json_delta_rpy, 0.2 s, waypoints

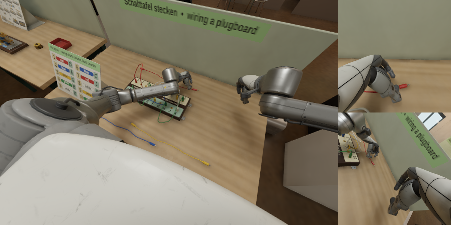R 596 -101 1028, 9 -17 -98, 86 51 0, 12, tips 16 31 122, 18 71 123, 7 47 80, -11 43 71. L 725 169 850, 16 -55 -82, -96 -28 0, 12, tips 16 -31 122, 18 -71 124, 7 -47 80, -11 -43 71. Base. Head 27 59. Camera 117 31 1500, 46 23 -86, 45 -89 0

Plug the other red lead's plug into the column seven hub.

{"right": {"position": {"x": 0.3, "y": -0.3, "z": -0.2}, "rotation": {"roll": -0.1, "pitch": 0.0, "yaw": 0.0}, "thumb": {"thumb_x": 0.0, "thumb_y": 0.3, "thumb_z": -0.1}, "index": {"index_x": 0.0, "index_y": -0.3, "index_z": 0.0}, "middle": {"middle_x": -0.7, "middle_y": 0.4, "middle_z": -0.2}, "ring": {"ring_x": 0.0, "ring_y": 0.0, "ring_z": -0.4}}, "left": {"position": {"x": 0.6, "y": -1.1, "z": -2.1}, "rotation": {"roll": 0.1, "pitch": 0.0, "yaw": -0.1}, "grip": 0.12, "thumb": {"thumb_x": -0.4, "thumb_y": 0.1, "thumb_z": 0.0}, "index": {"index_x": -0.2, "index_y": -0.1, "index_z": 0.0}, "middle": {"middle_x": -0.1, "middle_y": -0.6, "middle_z": 0.1}, "ring": {"ring_x": 0.0, "ring_y": 0.0, "ring_z": 0.2}}, "head": {"pan": -0.1, "tilt": 0.0}}
